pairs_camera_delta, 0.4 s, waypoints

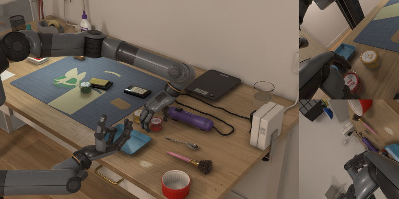R -101 68 1267, 32 -95 -7, 75 21 63, 73, tips 17 2 124, 28 91 124, 6 92 125, -13 40 67. L 20 82 1585, 0 81 59, 90 -26 35, 69, tips 17 -4 124, 27 -89 125, 6 -90 125, -16 -90 121. Camera 1710, -3 -85 -53

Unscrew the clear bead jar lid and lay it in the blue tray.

R: position x=+0 y=+0 z=+0 grip=+1 thumb thumb_x=+0 thumb_y=+0 thumb_z=+0 index index_x=+0 index_y=+0 index_z=+0 middle middle_x=+0 middle_y=+0 middle_z=+0 ring ring_x=+0 ring_y=+0 ring_z=+0 | L: position x=+0 y=+1 z=+1 rotation rx=+0.0 ry=+0.0 rz=-0.1 grip=-8 thumb thumb_x=+0 thumb_y=-5 thumb_z=+0 index index_x=+0 index_y=+4 index_z=+0 middle middle_x=+0 middle_y=+5 middle_z=+0 ring ring_x=+0 ring_y=+5 ring_z=+0
